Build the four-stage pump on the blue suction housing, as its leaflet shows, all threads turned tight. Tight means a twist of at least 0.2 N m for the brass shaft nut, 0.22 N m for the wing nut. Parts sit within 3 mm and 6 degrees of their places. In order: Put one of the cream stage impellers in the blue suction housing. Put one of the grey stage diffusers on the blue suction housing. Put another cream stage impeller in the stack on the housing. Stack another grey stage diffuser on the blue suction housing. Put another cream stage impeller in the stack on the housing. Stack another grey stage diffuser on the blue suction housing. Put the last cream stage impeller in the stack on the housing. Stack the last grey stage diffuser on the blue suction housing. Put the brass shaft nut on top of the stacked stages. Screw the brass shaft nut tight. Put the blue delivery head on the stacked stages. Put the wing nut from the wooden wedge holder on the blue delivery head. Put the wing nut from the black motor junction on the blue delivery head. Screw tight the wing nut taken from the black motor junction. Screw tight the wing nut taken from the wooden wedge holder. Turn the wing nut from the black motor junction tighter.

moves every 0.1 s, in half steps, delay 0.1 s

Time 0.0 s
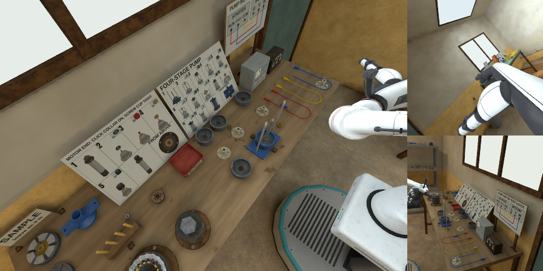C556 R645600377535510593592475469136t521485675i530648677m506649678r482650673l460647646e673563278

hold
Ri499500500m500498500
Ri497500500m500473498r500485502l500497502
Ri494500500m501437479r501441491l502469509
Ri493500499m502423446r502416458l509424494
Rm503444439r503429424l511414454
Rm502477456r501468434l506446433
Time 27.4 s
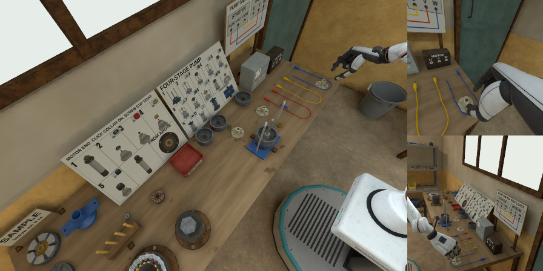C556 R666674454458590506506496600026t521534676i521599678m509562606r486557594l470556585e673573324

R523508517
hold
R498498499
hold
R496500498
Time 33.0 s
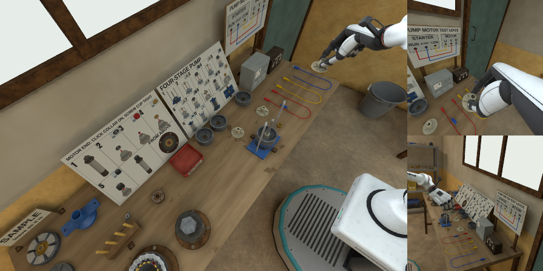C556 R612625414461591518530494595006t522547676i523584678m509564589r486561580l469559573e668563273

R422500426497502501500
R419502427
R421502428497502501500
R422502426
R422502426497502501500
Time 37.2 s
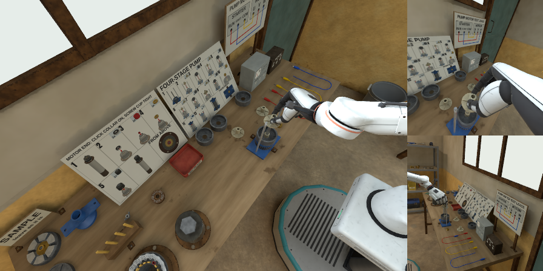C556 R561646364464592518530493595006t523546676i522583678m509564589r486561580l469559573e670563281

R502544501
R501568503t499519494
R501578503
R502570501
R504554502
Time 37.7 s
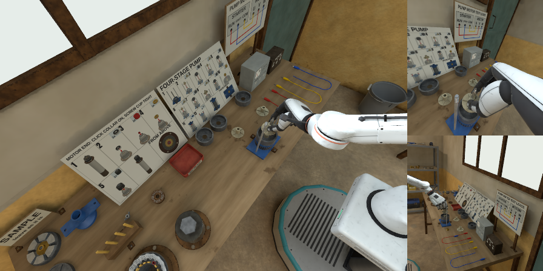C556 R561661364465592518530493595006t523546676i522583678m509564589r486561580l469559573e665562283

R504540502
R502530501t500515496i502486496
Rt500505499i501495499
Rt500499500i500501500
R504500502t500499500
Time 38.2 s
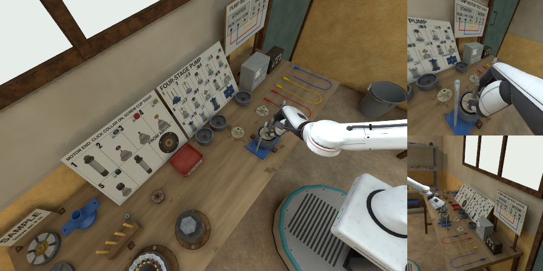C556 R561669364464592518530493595008t522545677i522584678m509564589r486561580l469559573e661562285

R504498502t500498500i500502500
R502498501t500498500i500502500
Rt499495500i499507500m500499502r500499502l500499502
Rt499492500i499509500m500501505r500496505l500500504
Rt499495500i499508500m500499507r500497509l500498504
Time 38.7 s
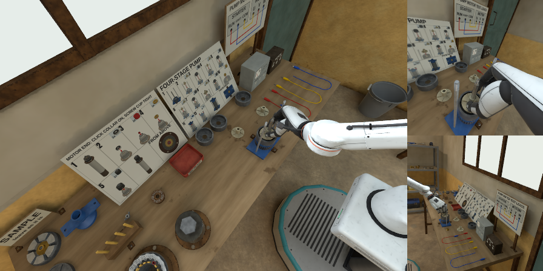C556 R561669364465592518530493595015t522540677i522589678m509564590r486560581l469559574e661562285

Rt499499500m499498511r500499506l501497508
R502494501r500500504l501498506
R502474501m499501505r500500503l500501504
R502448501m500500503r500500503l501500503
R502422501m500500503r500500503
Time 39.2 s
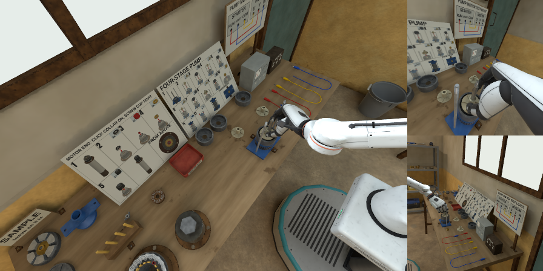C556 R561665364465592518530493595020t521537677i522595678m509562602r486557590l469557582e662562284

R504406500r500500503
R504394502m500500502r500500503
R502396505t500498500i499503500
R496402522500502500500t500492500i499508500r500500501l500500501
R490414546501504498500t500487500i500513500
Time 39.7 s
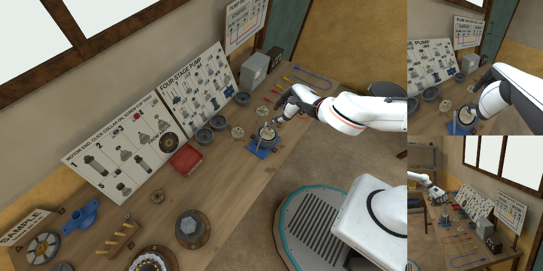C556 R561639365465592518530493595022t521536677i521597678m509562605r486557594l470556584e671563280

R480444575502506496500t500484500i500516500
R476476593503508495500t500483500i500517500
R474494603503510495500t500482500i500517500
R475498605504512497500t500483500i500517500
R475504605504510497500
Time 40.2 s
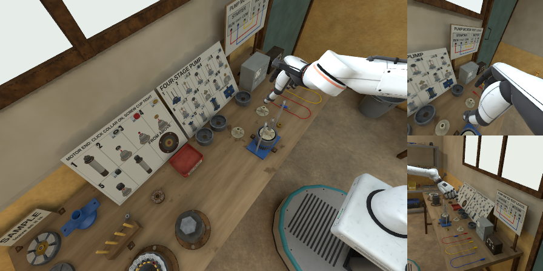C556 R555629387470593521536491593059t521511677i521622678m509562605r486557594l470556585e658563287

R477514602504510495500
R479538592506510496500
R481562579505508498500
R484582563505508498500
R489592548505506498500
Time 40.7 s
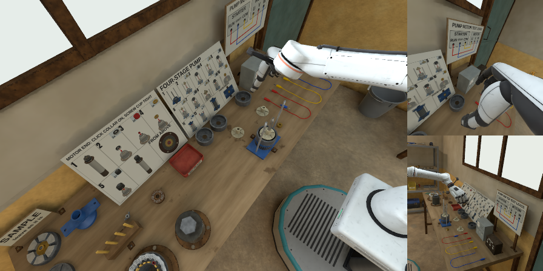C556 R550639412476594524543488589072t521503677i521630678m509562605r486557594l470556585e639568302

R490598540503506499500
R491596538503506499500
R490598540503506499500
R491594538503504499500
R493578530503504499500
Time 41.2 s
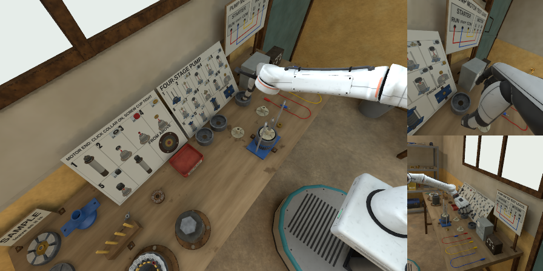C556 R547665423479594526548486587072t521503677i521630678m509562605r486557594l470556585e626576313

R495556520
R498532510
hold
hold
R503498499
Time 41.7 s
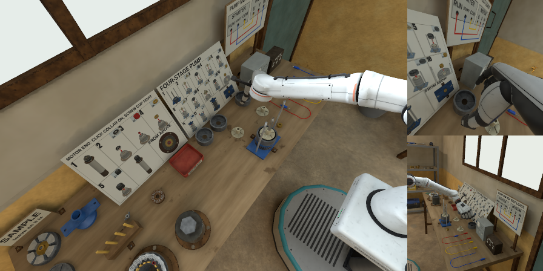C556 R546675427480594527549485586072t521503677i521630678m509562605r486557594l470556585e621581318

R501502503
R496518514500502500500
R488534525
R488546525
R493548519t500501500i500499500
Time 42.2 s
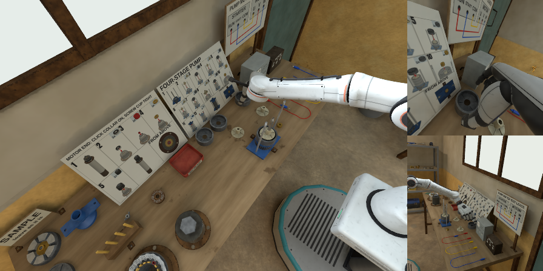C556 R544681431481594527550485586072t521503677i521630678m509562605r486557594l470556585e618585321

R498546510t500507500i500493500
R499542502t500510500i500490500
R501524498t500510500i500490500
Rt500510500i500490500
Rt500498500i500501500
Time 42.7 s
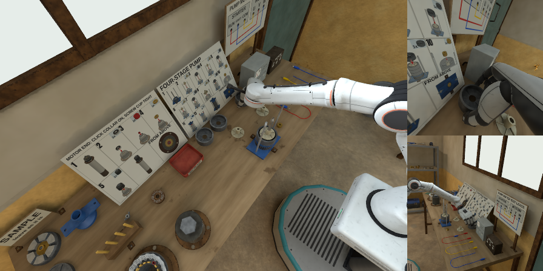C556 R543691433481594528550485586059t521512677i521621678m509562605r486557594l470556585e614590325

Rt501509500i501490500m500500498r500500498l501500498
Rt502521498i502478498m500499495r500500496l501500496
Rt502531496i503468496r500500496
Rm500500495r500500496l501501496
Rt501533496i502466496m500500495r500500496l501501496
Rr500500496
Rt502533496m500500496r500501496l500501497
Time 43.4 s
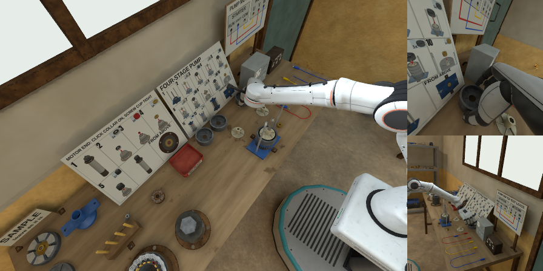C556 R543691433480594527550485586055t521514677i522619678m509561598r486557588l470557579e614590325

Rm500500496r500501496l500501497
hold
Rm500501496r499501496l500501497
hold
R502496496
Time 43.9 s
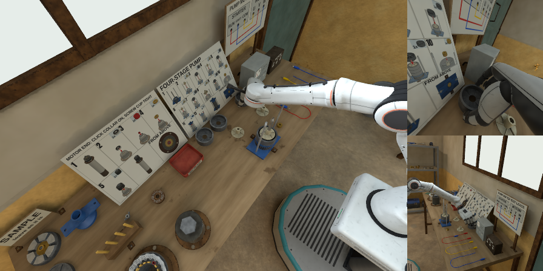C556 R543691433480594527550485586055t521514677i521619678m509561592r486558583l470558575e614590325

Rm500502498r500502498l500501498
R503496499
hold
R503482499
R503460495
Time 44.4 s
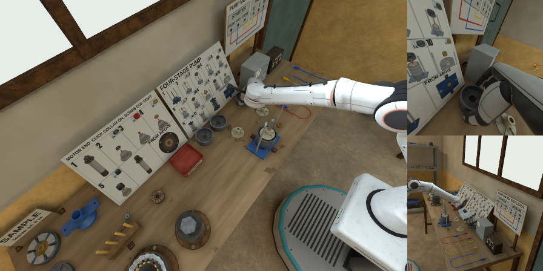C556 R543691433481594527550485586057t521513677i520619678m509564589r486560579l469560572e614590325

R504432486501498498500
R507408475500496500500
R511400468500496500500
R513398464500496500500
R513400464
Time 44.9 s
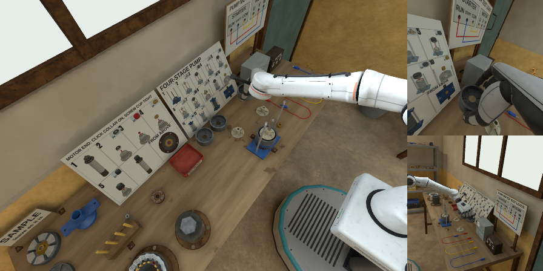C556 R545671427480594527547485587057t521513677i520619678m509564589r486560579l469560572e621582318

R512398466500496500500
R511398463
R511398463498496499500t501534495i504467495r499501500
R512400459498494499500
R515406454498494499500
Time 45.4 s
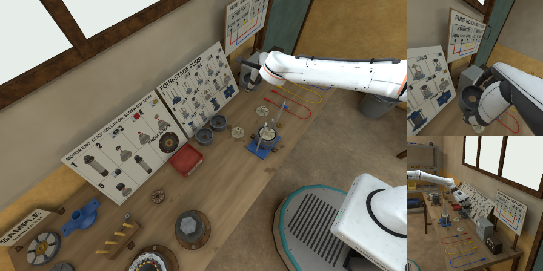C556 R547645417479594527544485588057t520513677i521619678m509564589r486560579l469560572e631572308

R518420442500492500500
R520438423500490500500
R525462408500488500500
R527484404498488499500
R529496401498488499500
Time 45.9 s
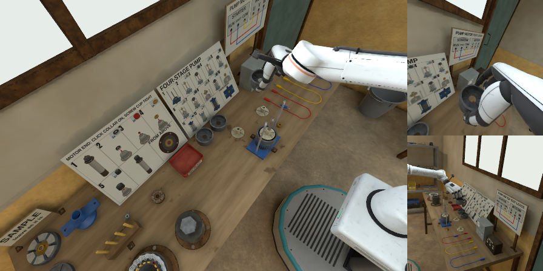C556 R552629398476594525536484592057t519513677i522618678m509564589r485561579l469560572e645565296

R529498401498486499500t504534496i502468496
R530498399498486499500
R529496401496486498500
R524512412496488498500
R518540433496488498500
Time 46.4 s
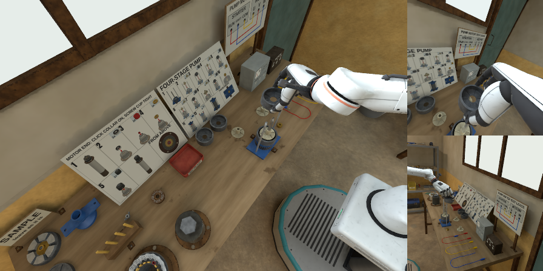C556 R559629371474594523524484596057t520513677i521618678m509564589r485561579l469560572e664562283

R512572461496490500500
R505592485
R501596498
R501592503
R502580501
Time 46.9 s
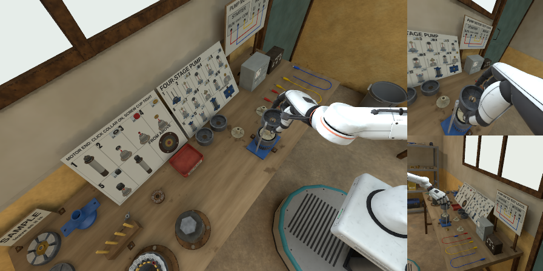C556 R560651364473594520519485597057t520513677i521618678m509564589r485561579l469560572e668562282

R503560499
R503534499
R503512499
R503498499
hold
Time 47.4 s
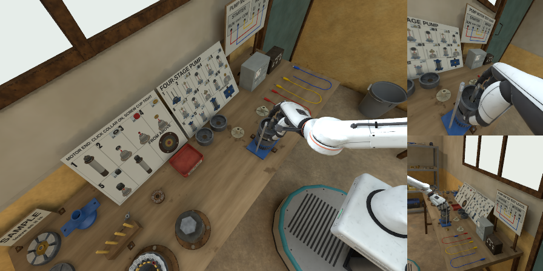C556 R560663364473594520519485597057t520513677i521618678m509564589r485561579l469560572e662562284

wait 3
R502496501t504534496
hold
R502496501
hold
hold
R502496501
R500498500498500499500
R500502500
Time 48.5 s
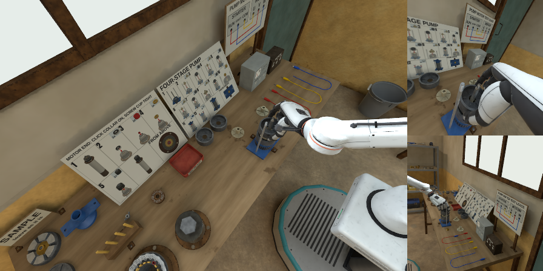C556 R561663364473594520519485597057t521513677i521618678m509564589r485561579l469560572e662562284

R503506499
R503508499
R503506499
R502506501
R502508501
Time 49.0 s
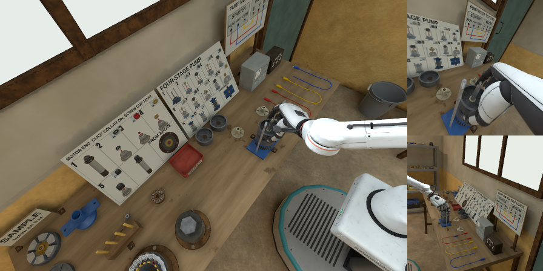C556 R560666364473594519519486597057t521513677i521618678m509564589r485561579l469560572e661562285

R503508499
R503506499
R503506499
R503508499
R503508499
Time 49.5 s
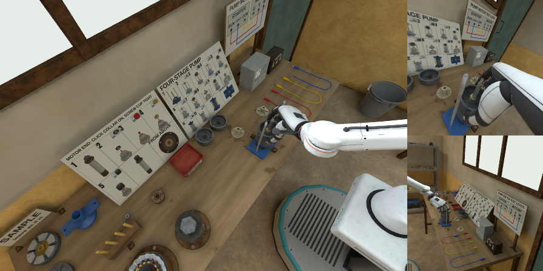C556 R560669364473594519519486597057t521513677i521618678m509564589r485561579l469560572e659562285

R502508501
R502504501
hold
R502496501
hold
hold
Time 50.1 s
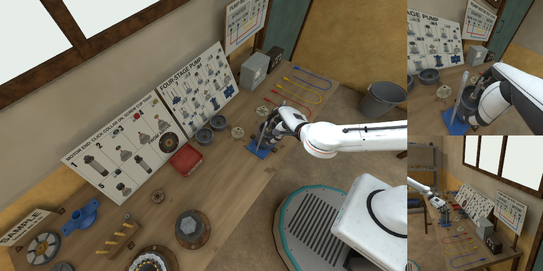C556 R560670364473594519519486597057t521513677i521618678m509564589r485561579l469560572e659562285

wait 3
R502498501t501519499i501482499
R502496501t500502500i500498500
Rt500499500i500501500
R502494501t500499500i500502500
Rt500499500i500502500
R503490499t500498500i500502500
R503472499t501495500i501505500m500499505r500498503l500499502
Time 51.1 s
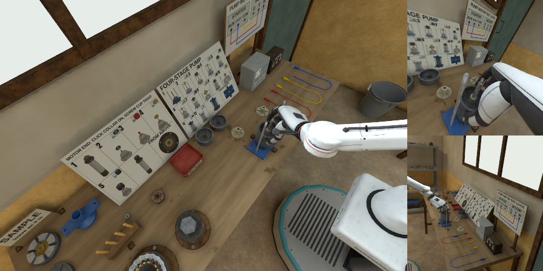C556 R560669364473594519519486597062t521509677i520621678m509564589r485561579l469560572e659562285

R503448499t501496500i501505500m500498510r500497509l501497508
R502424501t501498500m500497511r500499507l501498505
R502408501t500501500m500499510r500499504l501498508
R502398501m500500506r500500503l501499506
R504394502500498500500t500502500i500498500m500501504r500499507l501499506
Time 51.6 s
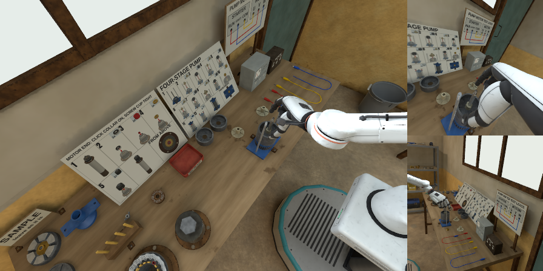C556 R560654364473594519519486597066t521506677i521626678m509561601r486558587l469557579e666562282

R506396511500492500500t500508500i500492500
R509404524498486499500t500511500i500489500
R514424542497476501500t500511500i500489500m500500501
R517450554496468503500t500510500i500488500
R518474559498466504500t500510500i500488500
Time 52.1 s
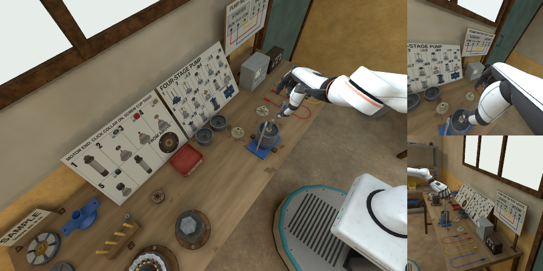C556 R562628369471595514508488599051t522516677i521615678m509562605r486557594l470556585e673563278

R518490559500466504500t500509500i500488500
R519496558500468504500t500509500i500494500
R518498555500470504500t500504500i500499500
R517502552500472504500t500507499i500491499m500500498r500500498l500500499
R516502552499474502500t500501500i500497500m499500500r500499500l500499500
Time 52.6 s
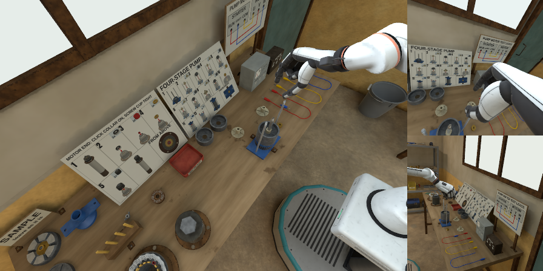C556 R565624383466594501477491597031t522529677i522602678m509562606r486557594l470556585e670563276

R516506552499474502500t500504499i500496499m499500500r501500500
R516512552498472504500t501514497i501488497m500500497r500501498l501500498
R517520554498468504500t500502500i500501500m500500501r500501500l501500500
R515530553496468503500i499504501
R515542553496466503500
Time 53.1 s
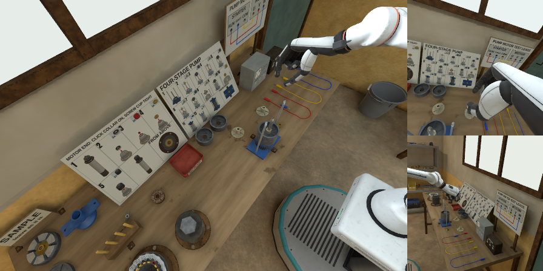C556 R569626396466593489451492587015t522540675i523591676m509562603r486558592l470555583e662562287

R515554553496464503500
R514564551496466503500
R511580547495466502500
R510590544496466500500
R509596542496468500500
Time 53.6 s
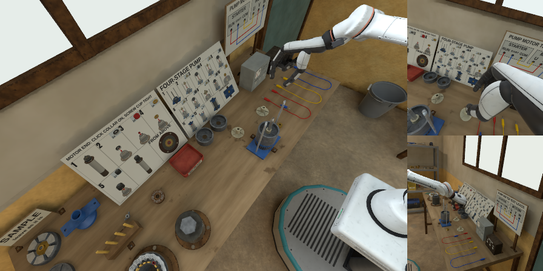C556 R573641410470592475425494566025t521534676i522598678m508562606r486557593l470555585e654567311

R509598537497470501500
R509598533497470501500
R510594531497472501500
R508578526497478501500
R504558520497484501500
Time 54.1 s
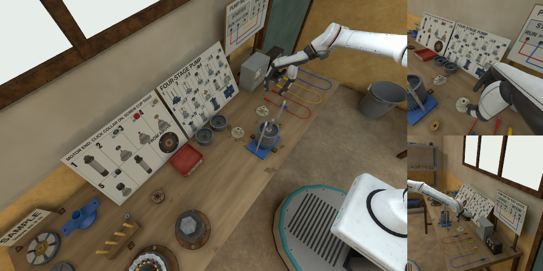C556 R575668420479591464409495541025t521534676i522598678m508562606r486557593l470555585e648583338

R502528510499492502500
R502508501500498500500
hold
hold
hold
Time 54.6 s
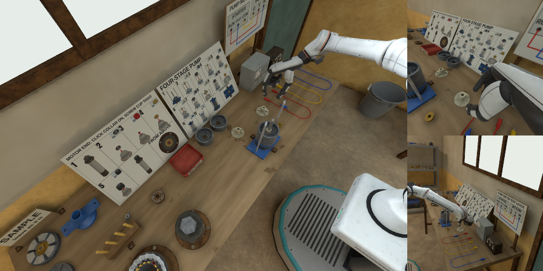C556 R576676422482590461406495534025t521534676i522598678m508562606r486557593l470555585e647589345

hold
hold
R499498497
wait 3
R489506486500504500500
R475516473500510500500
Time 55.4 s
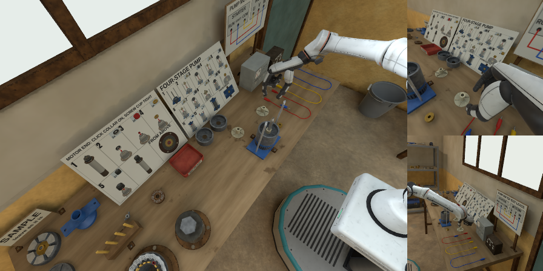C556 R576676422482590462406496534025t521534676i522598678m508562606r486557593l470555585e646589345

R465524462502516501500
R465530462502518501500
R472536469500514500500
R484538482500508500500t500503500i500497500
R493538490502504501500t500508500i500492500
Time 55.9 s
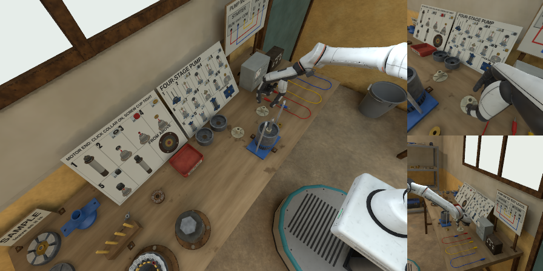C556 R567683414477590464411496545025t522534676i522598678m508562606r486557593l470555585e644584338

R498534495t500512500i500488500
R501520498t500511500i501488500
Rt500510500i501489500
Rt499508500i500494500
Rt500502499i500495498m500500499
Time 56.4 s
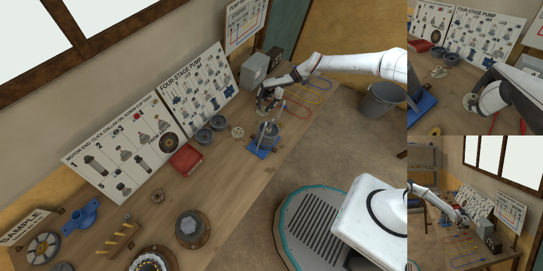C556 R566690413476591465412495547006t522546677i523586679m508562606r486557593l470555585e643585339

Rt501509496i502488495m500500496r500500497l500501497
Rt502516494i503481493m501499495r500500496l501500496
Rt502519494m500500495r500500496l501501496
Rt502520494i503482494m500500495r500500496l501501496
Rm500500495r500500496l501501496
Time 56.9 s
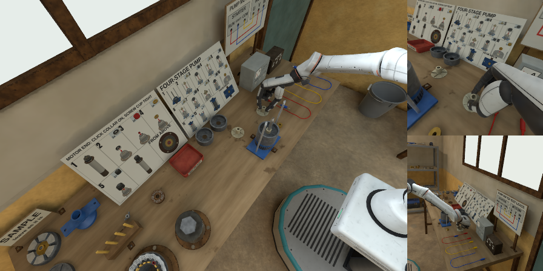C556 R566690413476591465412495547005t521546676i522583678m509561601r486557590l470556581e644585339

Rm500500496r500501496
R501494498m500500496r500501496l500501497
R500474496m500500496r499501496l500501497
R501450494
R500424487500498500500m500500496r499501497l500501497
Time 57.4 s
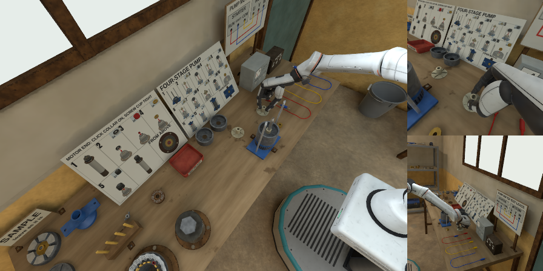C556 R566689413476591465412495547005t521547676i523583678m509562594r486558583l470558576e644584338

R498410481
R496402476500496500500m500501497r500502498l500501498
R497398474
R498398475498496499500
R498398475498496499500t503519494m500501499r499502499
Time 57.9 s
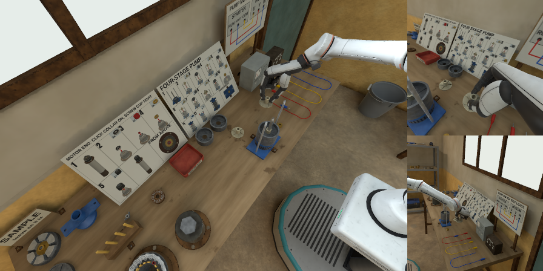C556 R566665408477591465411495545005t521547676i523583678m509563590r486560580l469559572e647576328

R497398474498496499500
R497400474500496500500
R497400470500494500500
R495404458497492501500
R493420439497490501500
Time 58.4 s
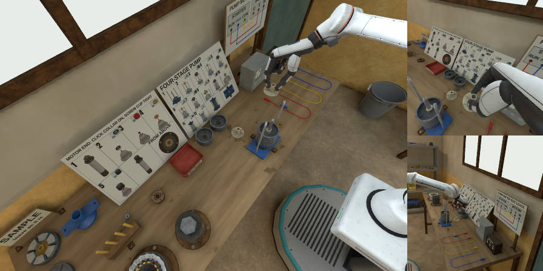C556 R565639402478591465410495543006t522547676i523584678m509564589r485561580l469559572e649571319

R489440424498488499500
R487462410498486499500
R486480403498486499500
R485494400500484500500
R486504403500484500500
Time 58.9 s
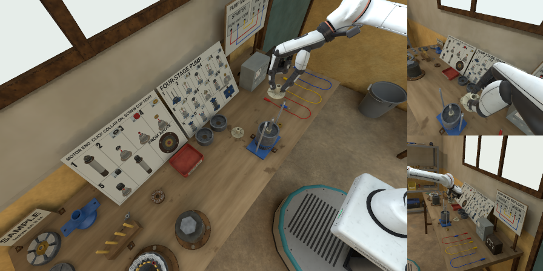C556 R562625381482591462406495533006t522547676i523584678m509564589r485561580l469559572e652566306

R489532429497486501500
R495560460497490501500
R498566486
R501550494498498499500
R503526499
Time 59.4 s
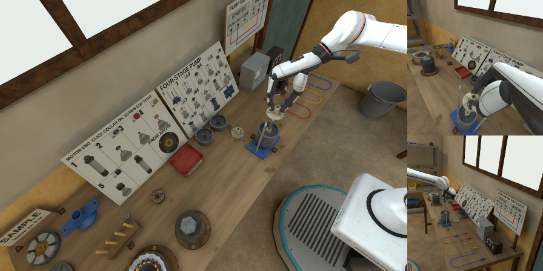C556 R559635365486591461403495523006t522547676i523584678m509564589r485561580l469559572e654564299

hold
hold
hold
R501498498
hold
R500500496501504498500
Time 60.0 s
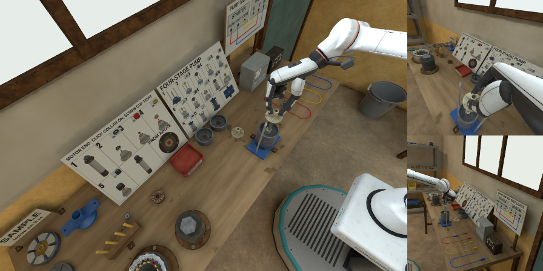C556 R559638365486591460403495523006t522547676i523584678m509564589r485561580l469559572e654564300

R499504493502506496500
R499506493
R500508496503502499500
R501508498
R503510499
